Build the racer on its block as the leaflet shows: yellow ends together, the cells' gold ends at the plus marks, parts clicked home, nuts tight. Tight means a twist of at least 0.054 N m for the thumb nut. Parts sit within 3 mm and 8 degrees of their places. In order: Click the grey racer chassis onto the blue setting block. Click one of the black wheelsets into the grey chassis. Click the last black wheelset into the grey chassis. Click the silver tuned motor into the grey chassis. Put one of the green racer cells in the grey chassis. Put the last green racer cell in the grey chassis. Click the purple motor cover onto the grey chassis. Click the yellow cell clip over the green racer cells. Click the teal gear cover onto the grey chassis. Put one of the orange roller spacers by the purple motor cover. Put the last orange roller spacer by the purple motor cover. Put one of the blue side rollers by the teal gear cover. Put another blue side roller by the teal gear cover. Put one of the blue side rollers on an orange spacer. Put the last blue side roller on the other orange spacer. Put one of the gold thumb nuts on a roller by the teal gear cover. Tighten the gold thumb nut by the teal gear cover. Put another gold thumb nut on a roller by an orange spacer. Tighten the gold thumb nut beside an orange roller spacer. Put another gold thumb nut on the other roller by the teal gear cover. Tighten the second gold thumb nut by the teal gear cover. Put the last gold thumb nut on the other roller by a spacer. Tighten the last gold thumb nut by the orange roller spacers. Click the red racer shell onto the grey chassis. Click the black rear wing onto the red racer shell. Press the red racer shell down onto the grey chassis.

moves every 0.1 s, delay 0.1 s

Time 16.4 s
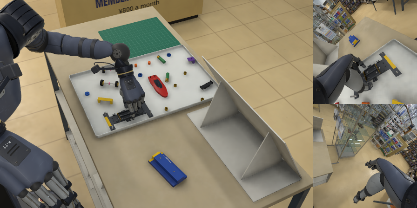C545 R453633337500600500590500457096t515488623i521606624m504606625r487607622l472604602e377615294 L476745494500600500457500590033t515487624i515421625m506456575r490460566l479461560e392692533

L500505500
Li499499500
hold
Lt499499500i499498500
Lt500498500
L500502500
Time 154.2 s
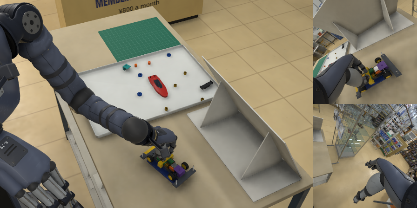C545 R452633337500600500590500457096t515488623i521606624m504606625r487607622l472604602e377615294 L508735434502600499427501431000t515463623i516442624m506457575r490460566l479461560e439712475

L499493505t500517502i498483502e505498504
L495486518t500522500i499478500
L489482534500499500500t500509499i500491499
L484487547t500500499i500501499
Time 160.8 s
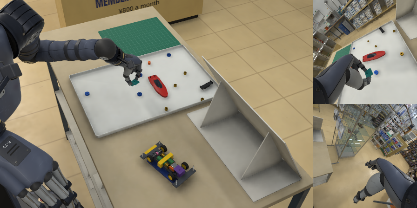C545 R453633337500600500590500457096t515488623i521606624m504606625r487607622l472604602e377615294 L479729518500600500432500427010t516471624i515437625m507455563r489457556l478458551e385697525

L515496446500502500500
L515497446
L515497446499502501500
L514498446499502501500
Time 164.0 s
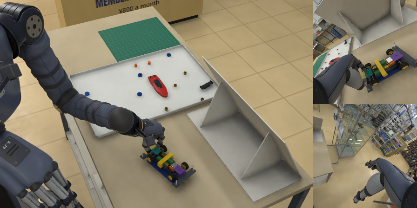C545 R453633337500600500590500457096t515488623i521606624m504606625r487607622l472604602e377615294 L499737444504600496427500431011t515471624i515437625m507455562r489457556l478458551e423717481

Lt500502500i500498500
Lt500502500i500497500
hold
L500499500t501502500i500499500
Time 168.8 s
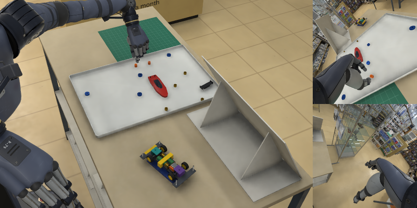C545 R453633337500600500590500457096t515488623i521606624m504606625r487607622l472604602e377614294 L478737567500600499458501591012t515473624i515434626m506456574r490460566l479461560e409673547

hold
L500507500
L501514500
L501515500
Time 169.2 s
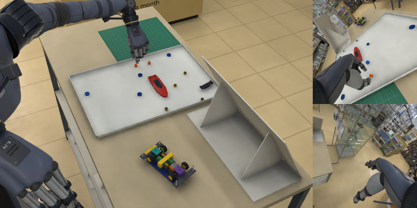C545 R453633337500600500590500457096t515488623i521606624m504606625r487607622l472604602e377614294 L478740567500600500458500591012t515473624i515434626m506456574r490460566l479461560e410674547

L500513500
L499512500
L500510500
L500506500
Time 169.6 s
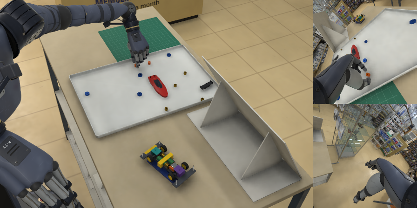C545 R453633337500600500590500457096t515488623i521606624m504606625r487607622l472604602e377614294 L478745567500600500458500591012t515473624i515434626m506456574r490460566l479461560e412676545

hold
hold
Lt499495500i500505500
Lt500495500
Lt500495500i501506500
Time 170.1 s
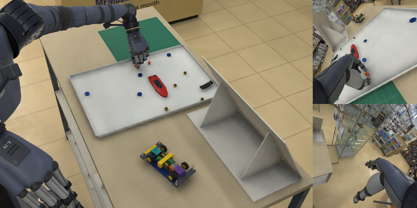C545 R453633337500600500590500457096t515488623i521606624m504606625r487607622l472604602e377614294 L479745567500600500458500591009t515471624i515437626m506456574r490460566l479461560e412676545

Lt500495500i501506500
Lt500496500i501506500
Lt500496500i501506500
Lt500498499i500504499
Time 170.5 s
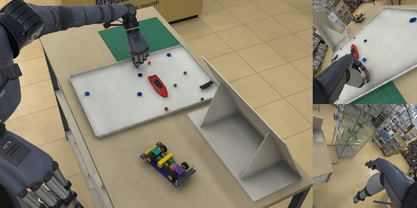C545 R453633337500600500590500457096t515488623i521606624m504606625r487607622l472604602e377614294 L479745567500600500458500591002t515466625i516442626m506456574r490460566l479461560e412676545

L500501500t501493498i501507497m500500499r500500499l500500498
Lt501490497i501509496m500500497r500500497
Ll501500497
Lm500500497r500500497
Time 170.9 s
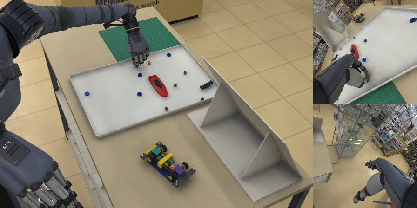C545 R453633337500600500590500457096t515488623i521606624m504606625r487607622l472604602e377614294 L479745567500600500458500591001t515466625i516444625m506456573r490460564l479461558e412676545

Lm500500497r500500497l501499497
Lm500500497
L500499500m500500497r500500497l500500498
L500491500m500500497r500500497l500500498
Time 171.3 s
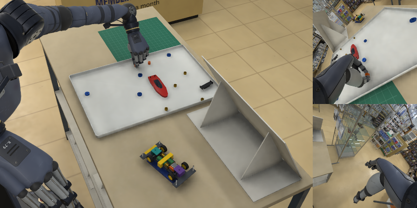C545 R453633337500600500590500457096t515488623i521606624m504606625r487607622l472604602e377614294 L479745567500600500458500591000t515465625i516444625m507456568r491460560l479460555e412676545

L500482498500501500500
L504478486m500500497r499499498l500499498
L510478472500502500500e488494504
L515483461500503500500
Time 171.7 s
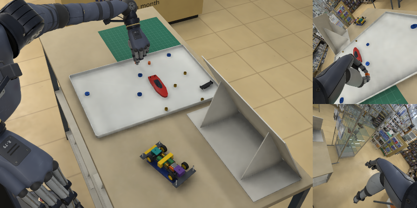C545 R453633337500600500590500457096t515488623i521606624m504606625r487607622l472604602e377615294 L481737561500600500459500591001t515465625i516444625m507456565r490459557l479459552e408674547

L517489453500503500500t501490497m500499498r500499499l500499499
L518493450500503500500
L518493450499503500500
L518492451499503500500r500498499l500500499
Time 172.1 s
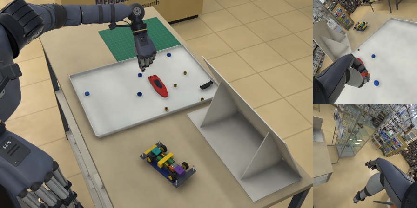C545 R453633337500600500590500457096t515488623i521606624m504606625r487607622l472604602e377615294 L487733543500600501463499593001t515465624i516444625m507455563r490459557l478458552e407675546

L518492450499504500500
L519494450500504500500e516498500
L518495450500503500500e518497500
L518495450499503499500e521499498
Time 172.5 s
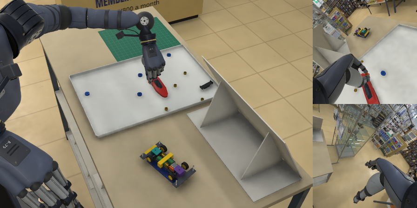C545 R453633337500600500590500457096t515488623i521606624m504606625r487607622l472604602e377615294 L496730518499600501469499595001t515465624i516443625m507455563r490457556l478458551e414675546

L519495450499503499500e525499497
L519496451499503500500
L518497451499503500500
L518498450500503499500
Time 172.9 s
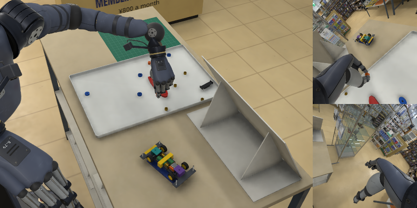C545 R453633337500600500590500457096t515488623i521606624m504606625r487607622l472604602e377615294 L504729497499600500473499596001t515465624i516443625m507455563r490457556l478458551e427674544

L519499450500504499500
L519499450499504499500
L519499450499503499500
L519500449499503500500
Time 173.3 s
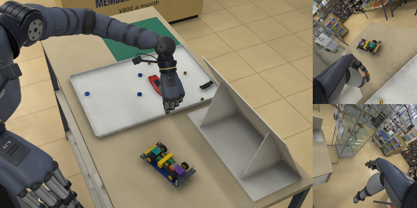C545 R453633337500600500590500457096t515488623i521606624m504606625r487607622l472604602e377615294 L512728475500600501479499598001t515465624i516443625m507455563r490457556l478458551e441677536

L519500449499503500500
L519500449500503499500
L519500450500503499500
L518501450500503500500
